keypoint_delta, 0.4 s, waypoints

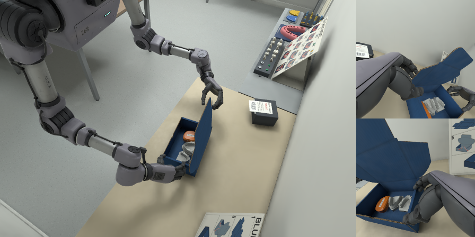R 5 858 442, 32 60 73, 90 4 -43, 74, tips 17 0 124, 24 87 125, 5 91 125, -15 91 122, -37 90 109. L 165 782 697, -37 38 -85, -90 9 43, 35, tips 15 -22 124, 23 -73 125, 5 -72 125, -13 -72 122, -33 -72 109. Base. Camera 944, 2 79 61, 100 -3 0

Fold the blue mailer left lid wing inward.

R500510502510502492481505505t495511500i501510500m500499500r500500500l500500500 L455502478494500504505499498t500503500i500499500m500498500r500497500l499496500 B500500500
